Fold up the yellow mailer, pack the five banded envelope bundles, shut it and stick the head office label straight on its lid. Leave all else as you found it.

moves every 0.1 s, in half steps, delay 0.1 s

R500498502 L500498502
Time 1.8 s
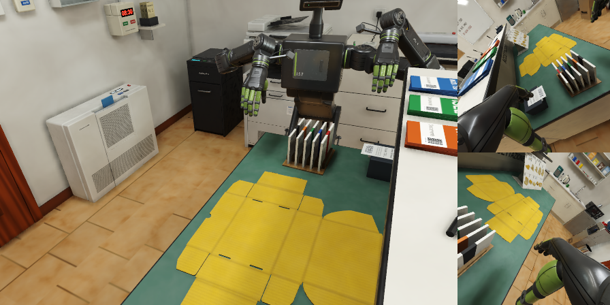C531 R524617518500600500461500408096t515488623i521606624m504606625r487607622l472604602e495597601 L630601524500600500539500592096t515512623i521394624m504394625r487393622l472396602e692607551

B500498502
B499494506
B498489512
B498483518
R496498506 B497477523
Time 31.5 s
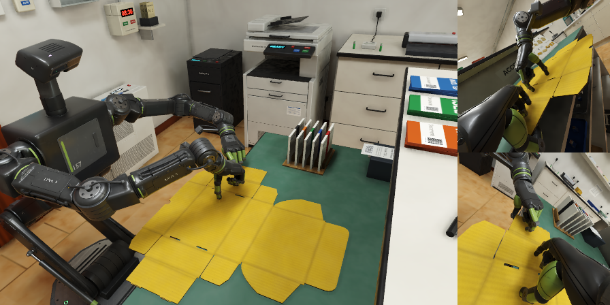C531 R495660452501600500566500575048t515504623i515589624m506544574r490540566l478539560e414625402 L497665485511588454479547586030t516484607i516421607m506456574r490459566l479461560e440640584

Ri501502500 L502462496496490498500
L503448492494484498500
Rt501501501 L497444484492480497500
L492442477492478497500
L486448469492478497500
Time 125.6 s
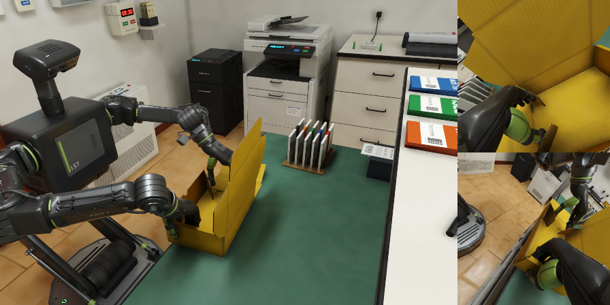C531 R462653399497600491538510592004t517538623i523557624m504558624r487558621l474557609e384607369 L491648445496599486405500530063t515485625i521410627m504404625r487405622l473405607e463631531

L503470510t500500499m500507500
L503464512t500501500i500504499m500506500r500505500l500505502
L503462514t500505500m500505500
L502462524500504500500
L503466542498510500500t500504500m500502500r500502500l500502500
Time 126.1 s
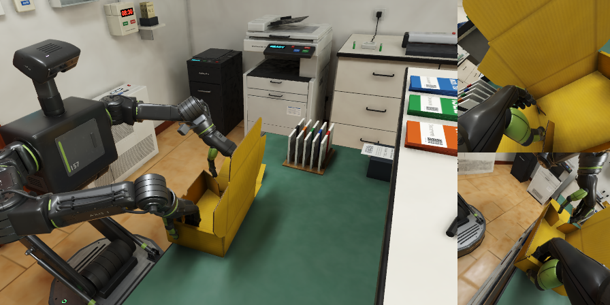C531 R462653399497600491538510592004t517538623i523557624m504558624r487558621l474557609e384607369 L492641448496599486404500529052t515483624i520418625m504414625r487412622l473410609e464627531

L502470558494516500500t500501500m500500501r500506500l500506500
L500472574492520497500t500496500i500503500m500501500e492498582
L502476580492524497500t500498500i500504500m500505500r500505500l500504500
L502478580492524499500r500504500l500504500
L502482576494520500500t500498500i501505500m500505500r500505500l500504500
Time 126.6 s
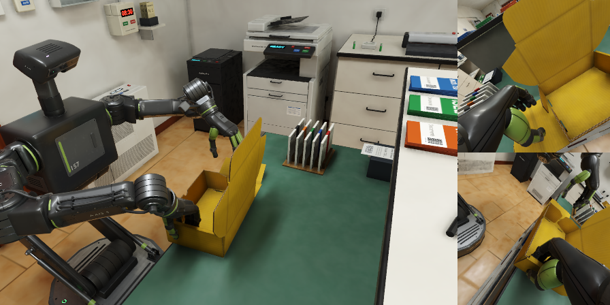C531 R462653399497600491538510592004t517538623i523557625m504558624r487558621l474557609e384607369 L492633465496598482410504544050t515483624i520420625m504417625r487419622l473417609e462626549

L503492568492512501500m500505500r500505500l499504500
L504500558492502505500t500496500i500505500m500505500r500505500l499504500
L504508550491494507500t500496500i500504500m500505500r500504500l500504500
L505514544489490509500t500496500i500505500m500505500r500505500l500505500
L507518543489486511500t500496500i500504500m500505500r500505500l500505500
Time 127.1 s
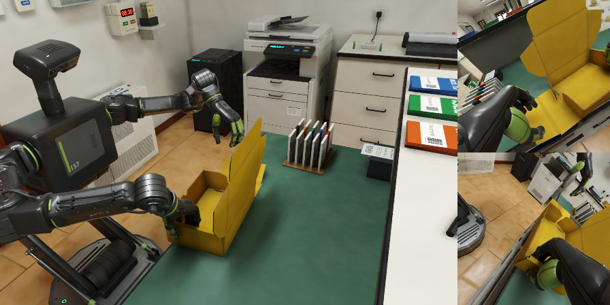C531 R462653399497600491538510592004t517538623i523557624m504558624r487558621l474557609e384607369 L493632482492596475414506551039t515480624i521427625m504425625r488426622l472423609e454629568

L507520541491484511500t500496500i500505500m500505500r500505500l500505500
L507520539491484509500t500496500i500504500m500505500r500504500l500505500
L505526537489486509500t500496500i500505500m500505500r500505500l500505500
L505540537491488509500t500496500m500504500
L506552531493490508500t500499500i500501500m500501500
